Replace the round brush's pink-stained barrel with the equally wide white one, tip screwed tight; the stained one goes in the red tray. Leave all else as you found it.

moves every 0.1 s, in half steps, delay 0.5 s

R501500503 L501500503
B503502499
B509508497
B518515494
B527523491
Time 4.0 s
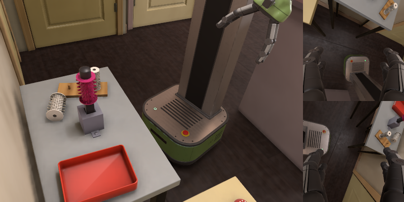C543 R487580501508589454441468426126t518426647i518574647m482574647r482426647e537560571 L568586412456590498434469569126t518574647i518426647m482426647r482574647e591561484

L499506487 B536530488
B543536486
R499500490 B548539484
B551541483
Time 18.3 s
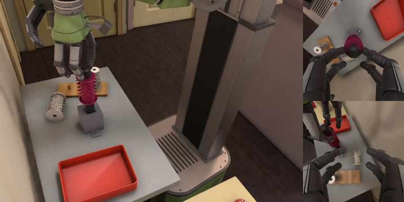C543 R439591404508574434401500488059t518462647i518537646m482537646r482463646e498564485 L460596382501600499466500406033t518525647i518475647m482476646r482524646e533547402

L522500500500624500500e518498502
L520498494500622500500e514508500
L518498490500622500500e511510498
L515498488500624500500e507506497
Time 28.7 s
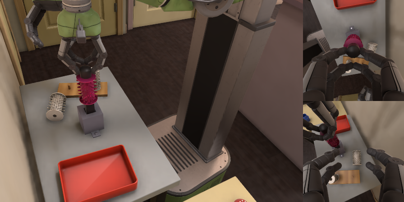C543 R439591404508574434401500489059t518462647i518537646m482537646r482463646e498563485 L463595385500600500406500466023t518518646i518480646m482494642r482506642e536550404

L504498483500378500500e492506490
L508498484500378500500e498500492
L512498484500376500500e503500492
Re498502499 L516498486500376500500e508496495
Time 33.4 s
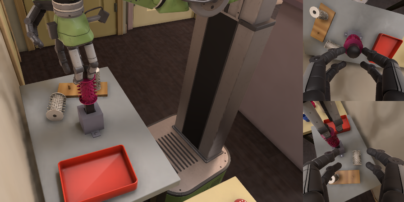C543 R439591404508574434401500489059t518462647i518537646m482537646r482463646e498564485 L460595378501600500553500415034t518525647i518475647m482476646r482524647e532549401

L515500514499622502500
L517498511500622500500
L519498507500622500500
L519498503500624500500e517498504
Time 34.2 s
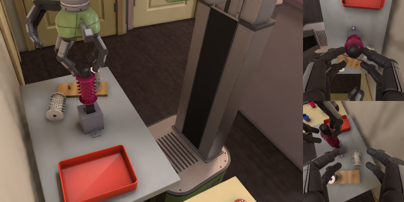C543 R439591404508574434401500488059t518462647i518537646m482537646r482463646e498564485 L463595385500600500406500467034t518525647i518475647m482476646r482524647e536543404

L502500501t501500500i500500499m500504500r500495500
L503500502500500500500i500500499m500504500
Lt500495499i500505499r500497499
Lt500487496i500515496m500511496r500489495
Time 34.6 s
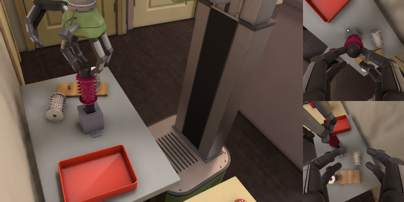C543 R439591404508574434401500489059t518462647i518537646m482537646r482463646e498564484 L466595385500600500405500533027t518521647i518478647m482479646r482521647e540543405

Lt500482493i500524491m500519491r500480491
Lt500481492i500527489m500520491r500480491
L500500500500492500500t500480492i500527489
L494500501500450500500t500481492
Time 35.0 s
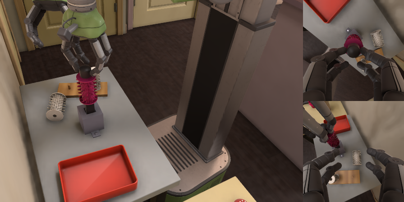C543 R439591404508574434401500489059t518462647i518537646m482537646r482463646e498564484 L466595385500600500405500533027t519521647i518478646m482483646r482516647e540543405

L487500501500404500500m500511495
L484498499500382500500i500526489r500490495
L484500495500378500500
L487500491500376500500t500482493i500525490m500510496
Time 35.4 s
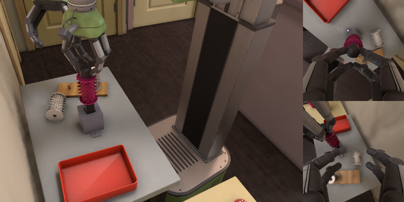C543 R439591404508574434401500489059t518462647i518537646m482537646r482463646e498564485 L466595385500600500405500532023t518518647i518480646m482493642r482505642e540543405

L489498488499376502500
L493498486499376502500
L496498483500376500500t500483493i500524490m500509495r500491496
L499500483500378500500i500524491m500508496r500492497
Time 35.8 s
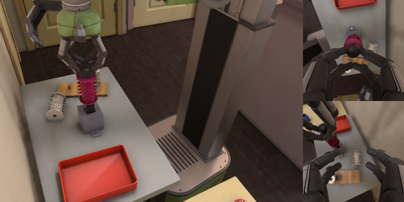C543 R439591404508574434401500489059t518462647i518537646m482537646r482463646e498564484 L463595385500600500406500466023t518518647i518480646m482494642r482505642e537545404

L502500482499378502500i500523491
L509498482499376502500t500484494m500507497e498514492
L512498484500376500500e503510495
L515500488500376500500i499522492r500493497
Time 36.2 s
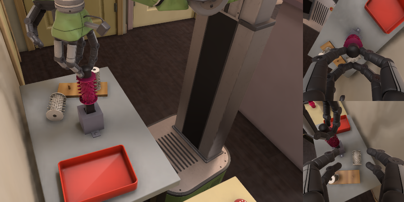C543 R439591404508574434401500489059t518462647i518537646m482537646r482463646e498564485 L460595381501600500480500402023t518518647i518480646m482494642r482505642e532550402

L516500489500376500500t500485494m500506497e507512497
L519498493500378500500i499521492r500494497e511504498
L521498497500378500500m500505497e513502501
L521498501500376500500t500486495i499520493e515502503
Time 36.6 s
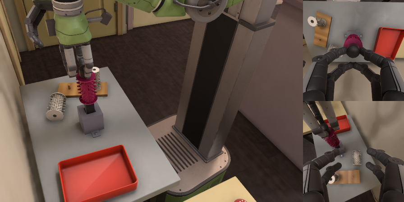C543 R439591404508574434401500489059t518462647i518537646m482537646r482463646e498564485 L461595378500600500555500416023t518518647i518480646m482493643r482505642e531553401

Re498500499 L520498506500376500500i499520493e516498505
L519496512500378500500t500485494i499521492m500507497e513504506
Re498496499 L515496514500378500500i499522491r500494497e508516505
L512496515500376500500e506516506
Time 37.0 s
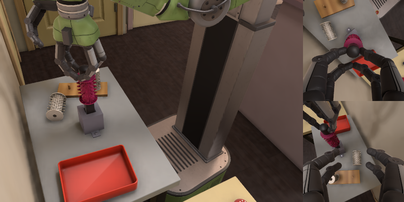C543 R439591404508574434401500488059t518462647i518537646m482537646r482463646e498564485 L464594376500600501600500490023t518518647i518480646m482493643r482505643e533555400

Re498494499 L509494515500384500500e500516504
L507496512501428498500i499523491r500493497
L501498506500472500500t501484494i499523491
L502500501500496500500i499522491
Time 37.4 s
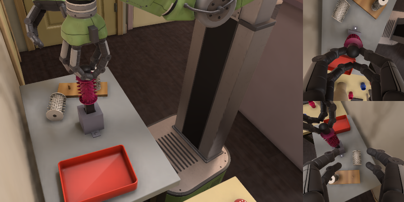C543 R439591404508574434401500488059t518462647i518537646m482537646r482463646e498564485 L468594378500600500561500579023t518518647i518479647m482493642r482505642e537557401

Li499522491
L503498499t500485494i499522492r500494497
L502492501i499522492
L502486501i499522492
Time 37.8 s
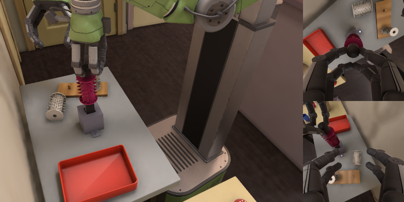C543 R439591404508574434401500488059t518462647i518537646m482537646r482463646e498563485 L469594380500600500510500599023t518518647i518480646m482493642r482505642e537559402

L506478499i499522492
L509470494497500501500
R504498500 L522468481493502503500
R508500498500502500500 L536472466490502505500
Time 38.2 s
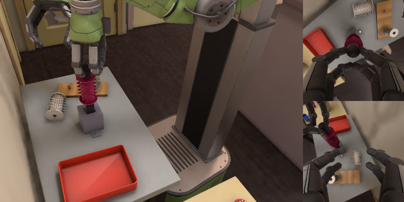C543 R439591404508574434401500488059t518462647i518537646m482537646r482463646e498563485 L468593380500600500510500599023t519518647i518479647m482493642r482505642e537558402

R521502490500508500500 L553480446484504506500
R536506481501514498500 L566488431480504509500
R558512468503520499500 L575494424477506509500e559526507
R574516459502526501500 L577496421477506509500
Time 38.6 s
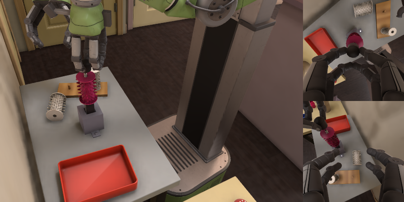C543 R439591404508574434401500488059t518462647i518537646m482537646r482463646e498563485 L470588378499600498511502599023t519518647i518479647m482493642r482505642e539555402

R584518454502528501500 L578498419476506511500
R582520453503530499500 L578498419475504510500
R570522454501526498500 L575498420475504510500
R550526459500518500500e507500507 L575498420476506508500e545522522
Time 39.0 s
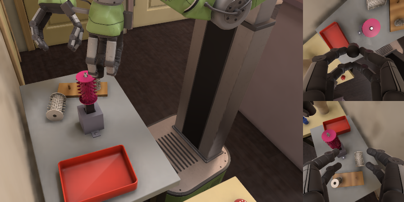C543 R444592401503575434400501496059t518462647i518537646m482537646r482463646e502564486 L481585366493599487513513598023t519518647i518479647m482493642r482505642e546557403

R527530465500510500500 L575498420476506508500
R511530472500506500500 L574498422476504511500t499486495i499521492m500506498
R501528477 L569498430477504509500
R497522482 L559498441481504507500
